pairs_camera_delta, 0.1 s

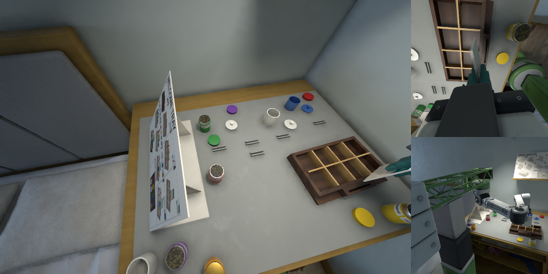R 512 86 365, 4 51 86, 50 74 -46, 7. Base. Head -12 58. Camera 536, 0 -53 -85

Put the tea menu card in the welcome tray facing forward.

position x=-3 y=+15 z=-6 rotation rx=+0.0 ry=+5.5 rz=+7.8 grip=-7 | base forward=+0 left=+0 turn_left=+0.0
